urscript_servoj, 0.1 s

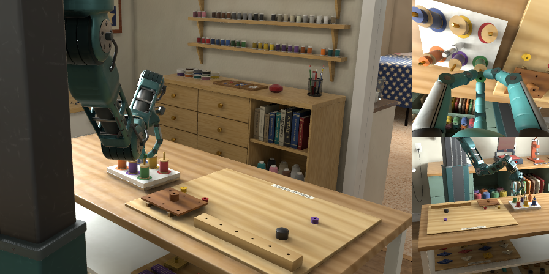R joints -14 33 87 23 -87 148, 571 169 948, 1 -1 -100, -62 -79 0, 15, tips 0 -15 152, 14 8 152, -14 8 151. Torso joints 706. Base. Camera -633 -582 1404, 88 39 -27, 42 -91 2
servoj([-0.2524, 0.5839, 1.5232, 0.3937, -1.5216, 2.5833])
rq_move(229)
set_thumb([0.000, -0.015, 0.152])
set_index([0.014, 0.008, 0.152])
set_middle([-0.014, 0.008, 0.151])
set_torso([0.706])
set_base([0.000, 0.000, 0.0000])

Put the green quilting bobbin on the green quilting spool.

servoj([-0.2526, 0.5812, 1.5193, 0.3935, -1.5151, 2.5801])
rq_move(255)
set_thumb([0.000, -0.009, 0.149])
set_index([0.003, 0.004, 0.146])
set_middle([-0.003, 0.004, 0.146])
